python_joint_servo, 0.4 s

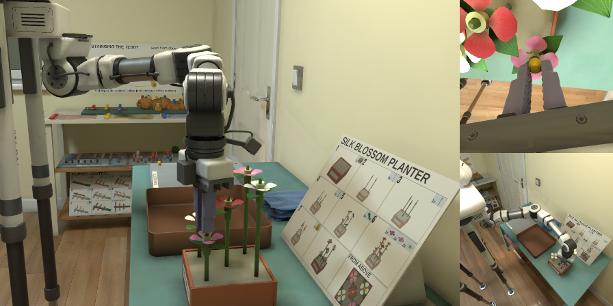R joints 24 97 97 76 82 84 60, 532 -537 170, 0 0 -100, 35 -94 0, 13. Torso joints 682. Base. Camera 434 -1248 466, 19 95 -23, 98 -19 2
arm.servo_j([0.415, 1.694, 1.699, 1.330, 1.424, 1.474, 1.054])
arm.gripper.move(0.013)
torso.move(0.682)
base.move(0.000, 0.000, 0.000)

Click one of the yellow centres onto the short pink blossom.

arm.servo_j([0.416, 1.687, 1.704, 1.329, 1.429, 1.468, 1.053])
arm.gripper.move(0.007)
